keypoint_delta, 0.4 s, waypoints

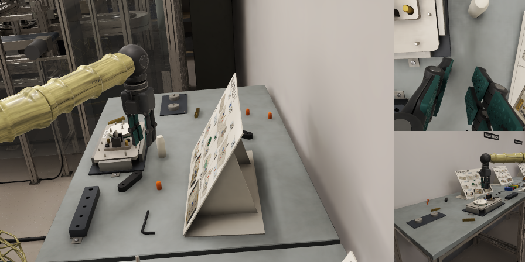R -200 551 1179, 0 100 1, 95 0 -31, 30. Base. Camera 672, -3 42 91, 100 8 0

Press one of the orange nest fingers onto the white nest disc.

R541566418500500498500499498
